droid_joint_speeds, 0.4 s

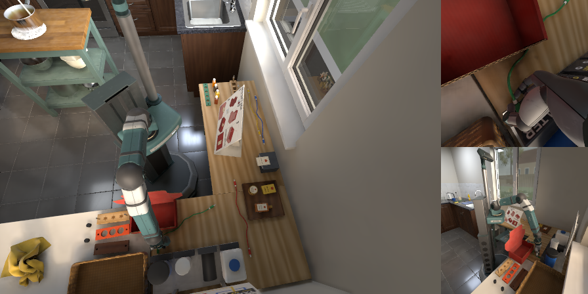R joints 40 65 90 13 -107, 461 -388 798, -11 -66 -74, 43 64 -64, 8, tips 19 30 107, 19 61 108, 7 44 65. Torso joints 736. Base. Camera 661 -209 2037, -23 38 -89, 78 62 6

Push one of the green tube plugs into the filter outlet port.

[0.00, 0.01, -0.01, 0.01, 0.00, 0.99, 0.000, 0.006, 0.000, 0.000, 0.004, -0.002, 0.000, 0.000, 0.000, 0.000, 0.000, 0.000, 0.000]
